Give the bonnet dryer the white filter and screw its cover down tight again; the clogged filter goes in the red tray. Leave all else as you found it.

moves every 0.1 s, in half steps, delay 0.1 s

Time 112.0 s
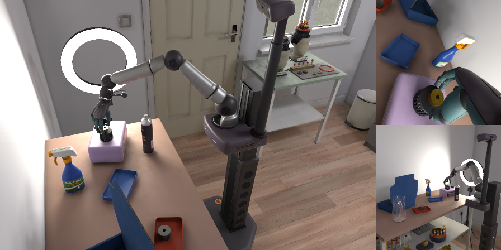C536 R400735561500600501476501403049t515515624i524579626m507578625r490540566l479539559e487654590

R504500502499416498500
hold
hold
hold
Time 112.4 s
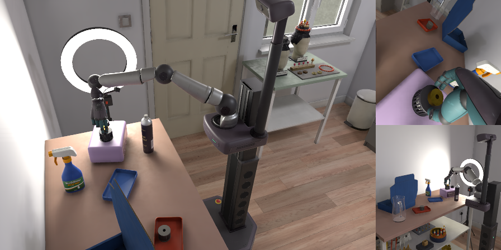C536 R400735561500600500527500404049t515515624i524579626m507578625r490540566l479539559e477671589

R504498502500498500500
R503498500
Rt500503500i500497500m500497500
R502498499500502500500t500505500i500495500m500495500
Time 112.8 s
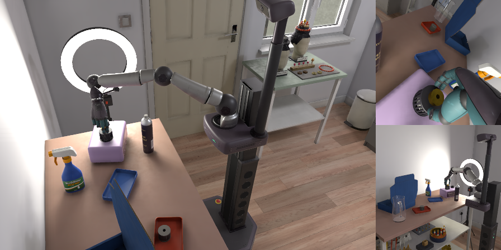C536 R400735561500600500530500405049t515515624i524579626m507578625r490540566l479539559e476673589

R502498499500504500500t500505500i500494500m500495500
R502498499500506500500t500505500i500494500m500495500
R503498500500506500500t500504500i500494500m500495500
R503498500500508500500t500504500i500494500m500495500
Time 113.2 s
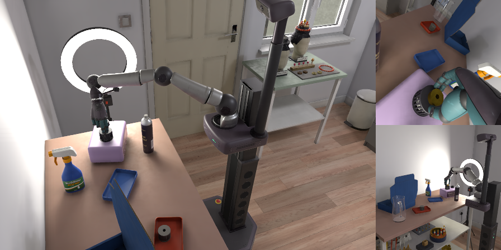C536 R400735561500600500528500404038t515520624i524573626m507573625r490540566l479539559e476673589

R504498502500510500500t500504500i500494500m500495500
R504498502500518500500t500502500i500498500m500499500
R505498503500530500500t501511497i499495498m500495498r500500499l500500499
R505498503500560500500t502520495i499491497m499491496r500500497l500500497
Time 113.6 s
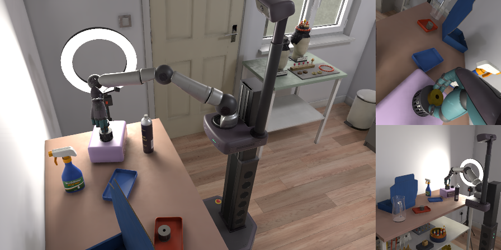C536 R400735561500600500523500403032t515522625i524568626m507570626r490540566l479539559e477670590

R504498505500592500500t503524493i498488496m499488495
R503496503501620502500r500500497l501500497e583378495
R503496503501634502500i498487497m500487496r500500497l501501498
R503494503501640502500t504523494l501501498
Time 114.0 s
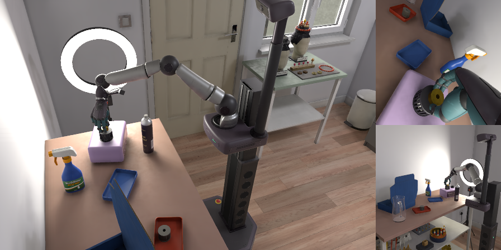C536 R400735561501600500484500401029t514524624i524567625m506569625r490540563l479539556e485657592

R501492502501642502500t504523493m500488496r500500497l500500498
R501492502501640502500
R501492502501636502500r500501497l500500498
R503490500500630503500
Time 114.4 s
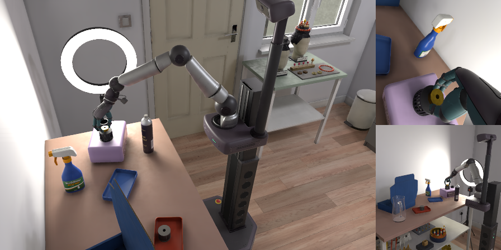C536 R400735561501600501421502439029t514524624i524567626m506569625r490540560l479540554e498642582

R502490499500624503500e543506305
R503490497500622503500i498487496r499501498l500501499e535540283
R503492497501626502500e529580272
R503494497504632502500
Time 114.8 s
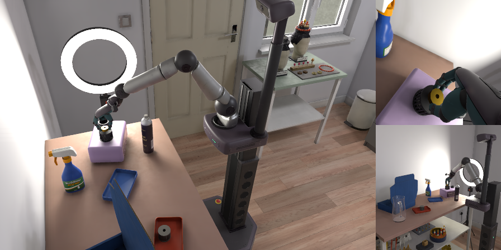C536 R400735561502600499400502502029t515524624i524568626m506569625r490541557l479540552e504640556

R506496498504636502500r500502499l500501499
R506498498506640500500
R507498499504640502500
R506500500504642499500
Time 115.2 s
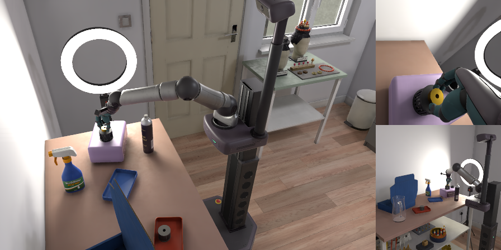C536 R400735561501600498425502567029t516525624i524568626m506569625r490543556l478542551e506658527

R506498500503642500500
R506498500502634499500
R503498500502620499500
R503498500502592499500
